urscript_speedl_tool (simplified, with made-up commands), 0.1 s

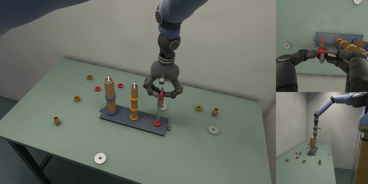R 115 630 611, 1 100 -1, -95 1 31, 25, tips 0 -26 158, 15 20 160, -15 23 160. Base. Camera 859, 2 71 71, 100 -2 0

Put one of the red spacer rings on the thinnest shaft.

speedl(in_tool([-0.001, -0.002, 0.080, 0.00, 0.00, 0.00]), a=5)
rq_move(239)
set_thumb([0.000, 0.000, 0.000])
set_index([0.000, 0.000, 0.000])
set_middle([0.000, 0.000, 0.000])
set_base([0.000, 0.000, 0.00])
